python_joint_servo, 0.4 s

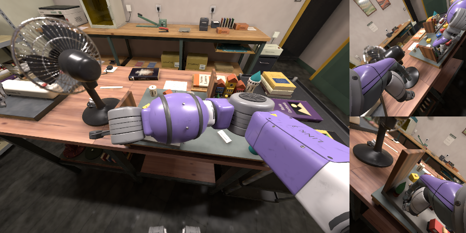R joints 91 4 -89 111 33 -102 97, 397 126 78, 3 3 -100, 100 6 3, 7, tips 15 35 123, 24 57 125, 4 58 125, -10 43 56. L joints 116 106 -69 112 112 -80 -20, 330 430 283, 0 0 -100, -87 49 0, 29, tips 15 -24 124, 24 -68 125, 6 -70 125, -10 -40 66. Torso joints 478. Base. Head 0 49. Camera 140 0 465, 66 0 -75, 0 -100 0
right.servo_j([1.587, 0.066, -1.553, 1.945, 0.582, -1.781, 1.698])
right.gripper.move(0.007)
right.move_thumb(0.015, 0.035, 0.123)
right.move_index(0.024, 0.057, 0.125)
right.move_middle(0.004, 0.058, 0.125)
right.move_ring(-0.010, 0.043, 0.056)
left.servo_j([2.031, 1.854, -1.213, 1.957, 1.951, -1.403, -0.345])
left.gripper.move(0.029)
left.move_thumb(0.015, -0.024, 0.124)
left.move_index(0.024, -0.068, 0.125)
left.move_middle(0.006, -0.070, 0.125)
left.move_ring(-0.010, -0.040, 0.066)
torso.move(0.478)
base.move(0.000, 0.000, 0.000)
head.move(-0.002, 0.849)

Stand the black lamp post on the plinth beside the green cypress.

right.servo_j([1.589, 0.063, -1.551, 1.946, 0.585, -1.791, 1.697])
right.gripper.move(0.012)
right.move_thumb(0.015, 0.033, 0.124)
right.move_index(0.024, 0.060, 0.126)
right.move_middle(0.003, 0.061, 0.125)
right.move_ring(-0.010, 0.043, 0.057)
left.servo_j([2.032, 1.853, -1.210, 1.957, 1.951, -1.405, -0.343])
left.move_index(0.024, -0.069, 0.125)
